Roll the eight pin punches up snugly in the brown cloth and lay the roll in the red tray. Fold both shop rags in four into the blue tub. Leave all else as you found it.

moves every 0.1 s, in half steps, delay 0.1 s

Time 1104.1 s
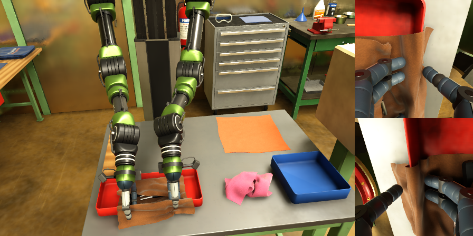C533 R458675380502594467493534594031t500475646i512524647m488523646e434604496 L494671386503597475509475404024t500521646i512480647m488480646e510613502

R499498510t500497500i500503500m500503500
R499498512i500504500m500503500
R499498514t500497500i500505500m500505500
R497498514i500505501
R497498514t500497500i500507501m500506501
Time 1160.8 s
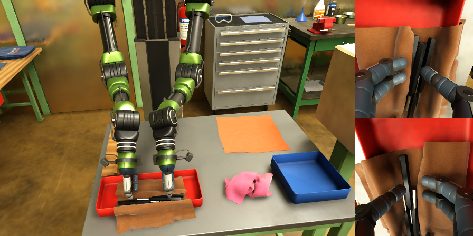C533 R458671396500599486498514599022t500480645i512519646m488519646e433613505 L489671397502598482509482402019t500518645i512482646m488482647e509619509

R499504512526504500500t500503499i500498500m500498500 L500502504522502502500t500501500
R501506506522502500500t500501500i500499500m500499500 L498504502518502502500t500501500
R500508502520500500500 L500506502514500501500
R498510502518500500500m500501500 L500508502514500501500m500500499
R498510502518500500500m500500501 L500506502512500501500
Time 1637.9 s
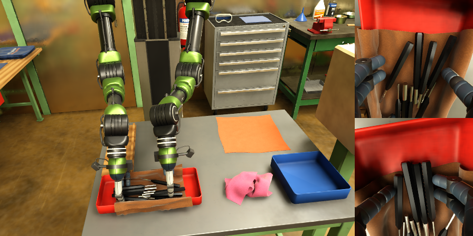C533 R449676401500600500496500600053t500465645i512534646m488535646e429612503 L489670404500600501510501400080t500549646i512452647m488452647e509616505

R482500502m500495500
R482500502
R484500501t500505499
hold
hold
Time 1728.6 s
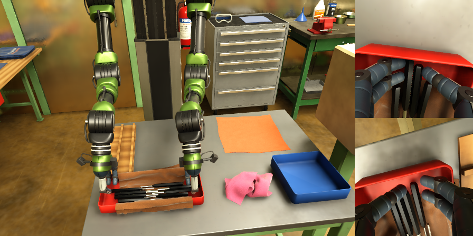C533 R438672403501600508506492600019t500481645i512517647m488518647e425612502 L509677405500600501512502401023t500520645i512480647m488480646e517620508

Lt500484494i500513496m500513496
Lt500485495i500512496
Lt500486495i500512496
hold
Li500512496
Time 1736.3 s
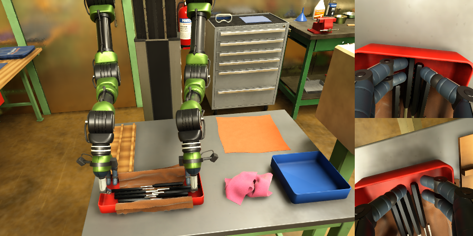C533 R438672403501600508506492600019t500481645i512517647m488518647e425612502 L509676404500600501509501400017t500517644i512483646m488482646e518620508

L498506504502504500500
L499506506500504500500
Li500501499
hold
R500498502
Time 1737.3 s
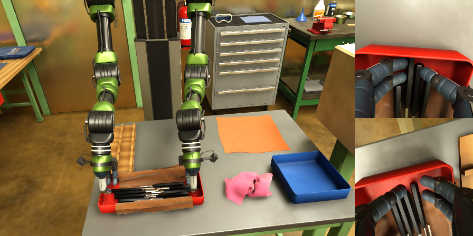C533 R438672403501600508506492600019t500481645i512517647m488518647e425612502 L508676404500600500506500400017t500517644i512483645m488482646e518620508

hold
hold
hold
hold
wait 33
L500504504t500504502i500497502m500498501
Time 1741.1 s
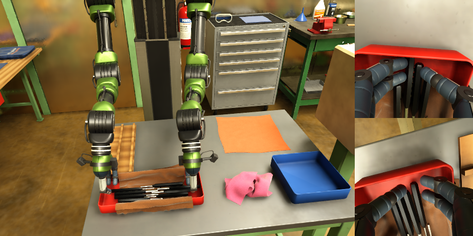C533 R438672403501600508506492600019t500481645i512517647m488518647e425612502 L508676404500600501506501400017t500517644i512483645m488482646e518620508

Lt500508503i500494502m500495501
L500504504500498500500i500494502m500494501
L500498502t500508501i500494500m500493500
Lt500504500i500497500m500496500
L498492502500498500500t500502499
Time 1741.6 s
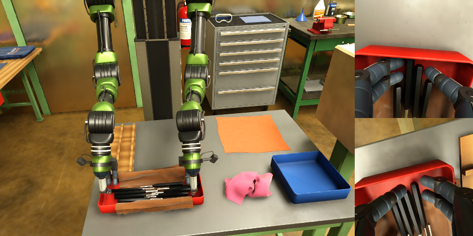C533 R438672403501600508506492600019t500481645i512517647m488518647e425612502 L508676405500600501507501400032t500525646i512477647m488477647e518620508

L498488502t500499499
L498484502500498500500i500499500
L500478502
L500472502500498500500t500501500m500499500
L500468502
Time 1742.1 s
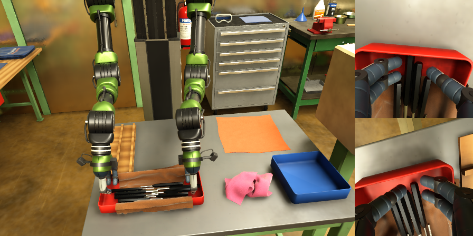C533 R438672403501600508506492600019t500481645i512517647m488518647e425612502 L508674404500600501508501400035t500527645i512475647m488475647e517620508

L500466502500498500500i500499500
L500470504500498500500
L500476502t500504500i500496500m500496500
L500484504504498502500i500496500
L501490506510498501500
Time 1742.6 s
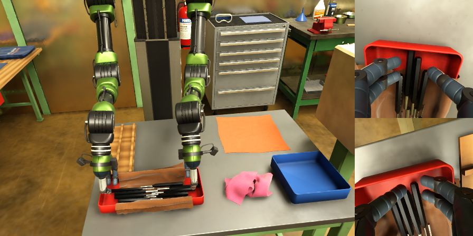C533 R438672403501600508506492600019t500481645i512517647m488518647e425612502 L508668405500600501509501400038t500528645i512473647m488473647e517620508

L501492512514496503500t500505500i500494500m500494500
L500494518516496503500t500503500i500496500m500496500
L500496522518496502500t500507500i500492500m500492500
L502496526518498500500t500503500i500497500m500497500
L502496528518498500500t500508500i500492500m500492500
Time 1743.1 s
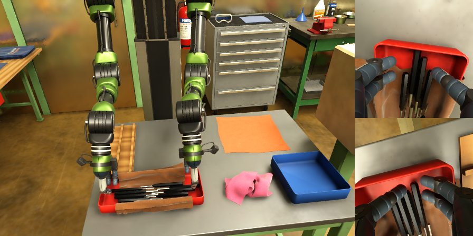C533 R438672403501600508506492600019t500481645i512517647m488518647e425612502 L508667407498600509511509401052t500535645i512466647m488466647e517618505

L502496528516498501500t500504500i500497500m500497500
L502496526516498503500t500509500i500491499m500491500
L502498522516498503500t500504500i500496499m500496500
L502498520t500508500i500492500m500492500
L502500518t500504500i500496500m500496500
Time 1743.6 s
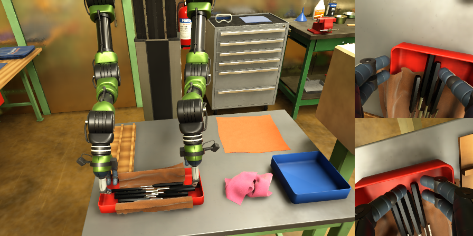C533 R438672403501600508506492600019t500481645i512517647m488518647e425612502 L509667412497598521512521403070t500544646i512457647m488457647e518616504

L504498518t500507500i500493500m500493500
L504500518t500504500i500496500m500496500
L504500518498500500500t500506500i500494500m500494500
L503500516
L503500514t500505500i500494500m500494500
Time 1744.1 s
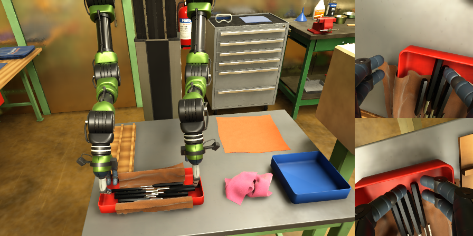C533 R438672403501600508506492600019t500481645i512517647m488518647e425612502 L509667415497597523513524404086t500552646i512449647m488449647e518618505

L503500514t500504500i500495500
L503500514498500498500t500505500i500494500m500494500
L503500512t500505500i500495500
L503502510t500505500i500495500m500495500
L503502506498500500500
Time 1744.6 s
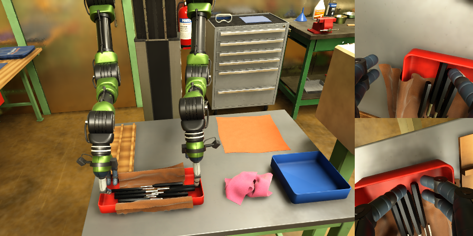C533 R438672403501600508506492600019t500481645i512517647m488518647e425612502 L510667417497597522513522403101t500560646i512441647m488441647e518620508

L500506504
L500506502
L500510502
L500512504
L500516504
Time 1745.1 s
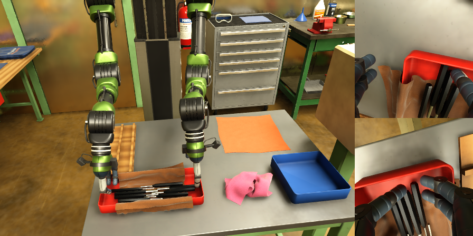C533 R438672403501600508506492600019t500481645i512517647m488518647e425612502 L510669418497598521513521403107t500563646i512438647m488439647e519621509

L500516502
L500512502
L500508502
L498504502
L496502502
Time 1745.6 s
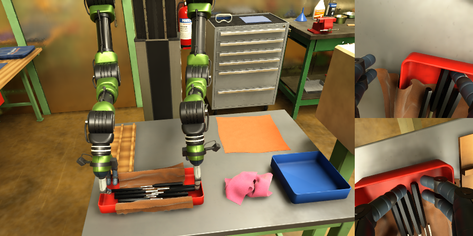C533 R438672403501600508506492600019t500481645i512517647m488518647e425612502 L511672418497598521513522403107t500563646i512438647m488439647e519621509

L494500503
L492498501
L490498501
L486498501
L486498503t500501499
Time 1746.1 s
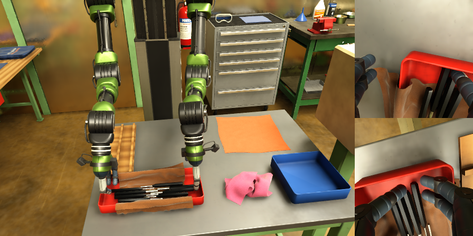C533 R438672403501600508506492600019t500481645i512517647m488518647e425612502 L510672418497598521513521403107t500563646i512438647m488439647e518621509

L486498503
L486498501
L486498501
L486498501
L488498501
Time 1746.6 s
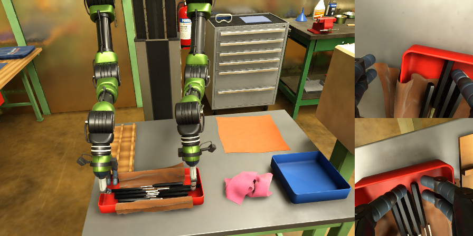C533 R438672403501600508506492600019t500481645i512517647m488518647e425612502 L507672418497598521513522403108t500564645i512438647m488439647e517620509

hold
L494498501t500499501
L498496502
L502494502
L504492502
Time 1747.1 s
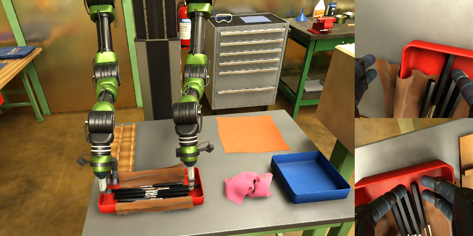C533 R438672403501600508506492600019t500481645i512517647m488518647e425612502 L505672417497598521513522403108t500563645i512438647m488439647e517620509

L506492501
L504492502
hold
hold
L500498502
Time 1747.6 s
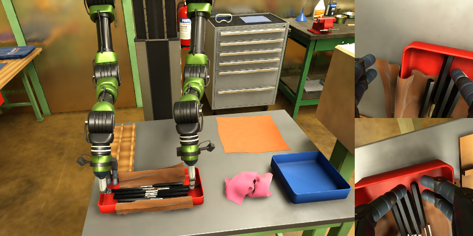C533 R438672403501600508506492600019t500481645i512517647m488518647e425612502 L506671417497598521513521403107t500563646i512438647m488439647e517620509

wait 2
L500494500t500499500
L502488500498500500500t500495500i500503500m500502500
L502482498t500499500i500499500m500499500
L504476498t500496500i500503500m500503500
L504478496498500498500t500499500m500501500
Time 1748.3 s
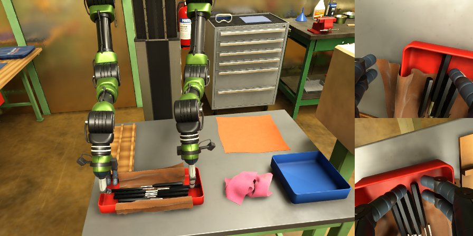C533 R438672403501600508506492600019t500481645i512517647m488518647e425612502 L506669417497598521513521403104t500560646i512439647m488439647e517620508

L503480494496500498500t500498500i500501500m500500499
L503486494t500494500i500504500m500503500
L501492492t500496500m500506500
L501496492t500496500m500504500
L501498490498500500500t500496500i500507500m500507500
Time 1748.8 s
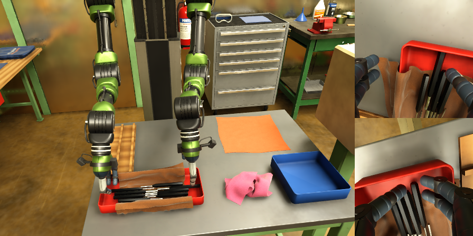C533 R438672403501600508506492600019t500481645i512517647m488518647e425612502 L507667415498598519513519403094t500555646i512444647m488444647e517619508

L503498488t500496500i500504500m500504500
L503498488t500496500i500507500m500507500
L503500490t500496500i500504500m500504500
L501500490498500500500t500496500i500507500m500507500
L501500490t500496500i500504500m500504500
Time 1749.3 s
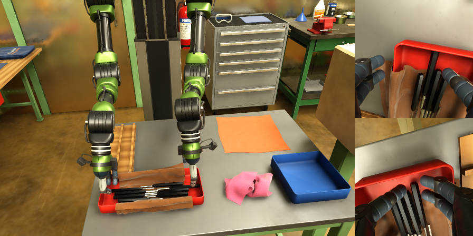C533 R438672403501600508506492600019t500481645i512517647m488518647e425612502 L507667413497598518513519403081t500549646i512451647m488451647e517618506

L501500490t500496500i500508500m500508500
L501500490496500500500t500496500i500504500m500504500
L501500492494500499500t500492500i500508500m500508500
L501502492492500499500t500495500i500505500m500505500
L501504492492500499500t500492500i500505500m500505500
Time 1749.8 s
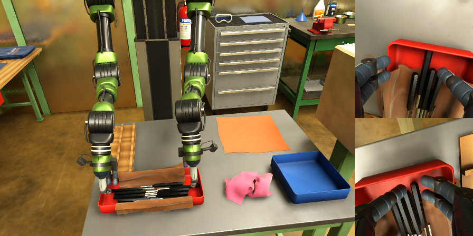C533 R438672403501600508506492600019t500481645i512517647m488518647e425612502 L508667410498599516513516402064t500541646i512460647m488461647e517617504

L501504492492500499500t500495500i500505500m500505500
L501506492492500499500t500495500i500505500m500505500
L501508492492500499500t500495500i500505500m500505500
L501508494492500499500t500495500i500505500m500505500
L499508494492500499500t500495500i500506500m500506500
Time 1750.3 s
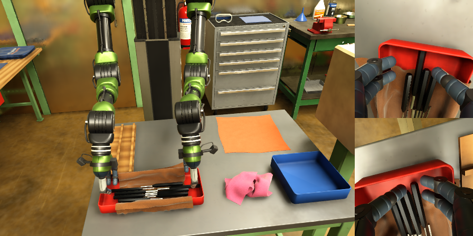C533 R438672403501600508506492600019t500481645i512517647m488518647e425612502 L508668408498599511513511401049t500533646i512467647m488467647e517618505

L500508496t500494500i500506500m500506500
L500508498492500501500t500494500i500506500m500506500
L500510500492500501500t500494500i500506500m500506500
L502510502t500498499i500502499m500502499
L500510502496500498500t500494499i500505499m500505499
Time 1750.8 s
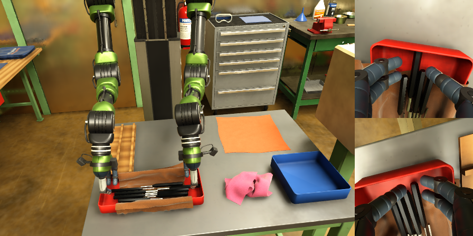C533 R438672403501600508506492600019t500481645i512517647m488518647e425612502 L508671407499600506513506401032t500525646i512476647m488476647e517619507

L500512502t500498499i500502499m500502499
L500516502498502498500t500495499i500504499m500504499
L500516502496502500500t500499500i500500501m500500501
L500516502t500497500i500502500m500502500
L500514504t500501500i500500501m500500501
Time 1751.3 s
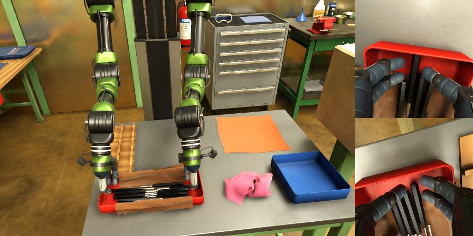C533 R438672403501600508506492600019t500481645i512517647m488518647e425612502 L508674406499600504512504401024t500520645i512479646m488479646e517620508

L500514504498500500500t500496499i500503499m500503499
L500510502498502498500t500500501i500501500m500501500
L500508502t500496499i500503499m500503499
Lt500501500i500500501m500500501
L500500502498500500500t500497499i500503499m500503499
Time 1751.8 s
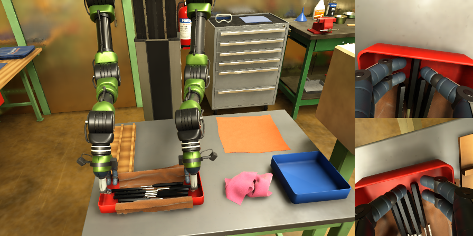C533 R438672403501600508506492600019t500481645i512517647m488518647e425612502 L508676407500600503511503401019t500517644i512481646m488482646e517620509

Lt500502501i500499500m500499500
Lt500498500i500502499m500502499
Lt500500501i500502501m500502501
Lt500497501i500503501m500503501
Lt500497501i500503501m500503501
Lt500496500i500505500m500505500
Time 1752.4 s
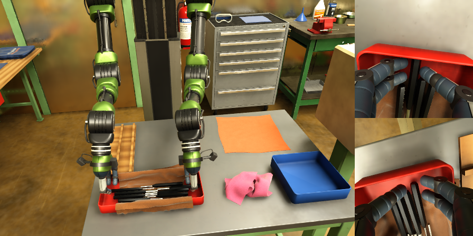C533 R438672403501600508506492600019t500481645i512517647m488518647e425612502 L508676407499600502512502401016t500517645i512484647m488484647e517621509

Lt500495500i500505500m500505500
Lt500499500i500506500m500506500
Lt500497499i500502499m500503499
Lt500492496i500505497m500505497
Lt500488494i500507496m500507496
